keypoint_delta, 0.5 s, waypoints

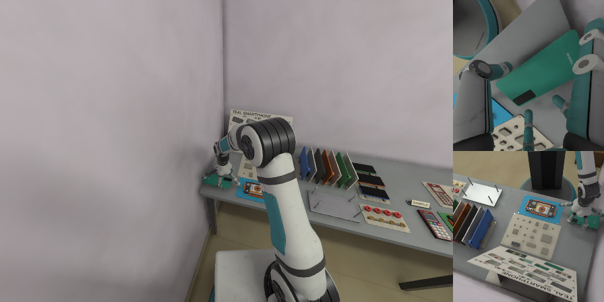R -19 747 546, 0 100 0, 25 0 97, 96, tips 0 -56 147, 113 -36 129, 33 45 146, -33 45 146, -113 -37 129. Base. Camera 780, 0 69 73, 100 0 0

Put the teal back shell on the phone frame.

R501516499498500498503498506t500501500i499500500m500500500r500500500l500500500 B500500500
